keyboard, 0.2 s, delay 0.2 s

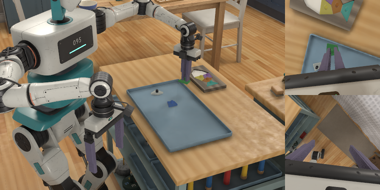R -122 808 968, 0 100 0, -54 0 -84, 128. L 205 949 1733, -1 100 0, 77 1 -64, 12. Base. Camera 1032, -1 52 86, 100 1 0

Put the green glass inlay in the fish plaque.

L> d17 w34 q15 x12
